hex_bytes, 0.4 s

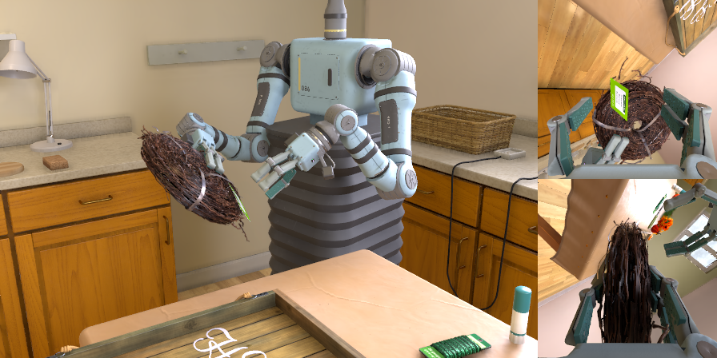R -157 374 1259, 25 32 -91, 67 -74 -8, 57. L -16 383 1181, -75 61 -23, -18 -53 -83, 104. Camera 567, -1 29 96, 100 2 0

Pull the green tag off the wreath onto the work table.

8008008008008008009947E07617987D27BE86122C
